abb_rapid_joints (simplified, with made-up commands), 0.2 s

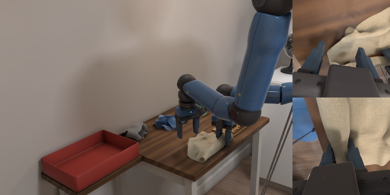R joints -29 -1 90 0 -89 -66, 386 -49 16, 0 0 -100, 100 8 0, 29. L joints -17 8 92 3 -96 -6, 477 85 81, 4 -6 -100, -39 -92 4, 66. Torso joints 738. Base. Camera -336 1121 702, 67 -66 -33, -71 -70 -5
T_ROB_R: MoveAbsJ [-28.6,-1.0,90.5,-0.2,-89.4,-65.8], v10, fine, tool0;
T_ROB_R: g_MoveTo 29.2;
T_ROB_L: MoveAbsJ [-16.9,7.6,91.9,2.7,-96.1,-5.6], v10, fine, tool0;
T_ROB_L: g_MoveTo 66.2;
Set_torso [738.0];
Set_base [0.0,0.0,0.0];

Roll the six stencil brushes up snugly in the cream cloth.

T_ROB_R: MoveAbsJ [-28.6,-1.0,90.4,-0.2,-89.4,-65.9], v10, fine, tool0;
T_ROB_R: g_MoveTo 27.1;
T_ROB_L: MoveAbsJ [-17.4,8.7,90.1,1.7,-96.0,3.3], v40, fine, tool0;
T_ROB_L: g_MoveTo 67.2;
Set_base [0.1,0.0,0.0];
